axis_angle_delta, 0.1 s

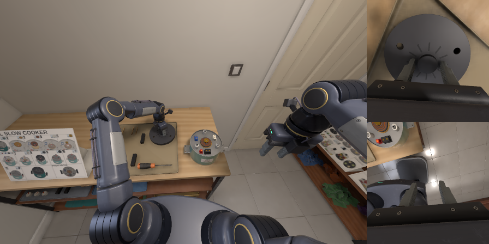R 282 -263 1223, 0 0 -100, 0 -100 0, 48. L 576 220 899, 0 0 -100, -77 -64 0, 54. Base. Camera 51 9 1592, 67 7 -74, 11 -99 0

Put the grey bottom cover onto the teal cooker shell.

right position: 0.0 0.0 0.0
left position: 0.0 0.0 0.0; rotation: -0.14 -0.98 -0.15 0.1; gripper: 3.1
base: 0.0 0.0 0.0
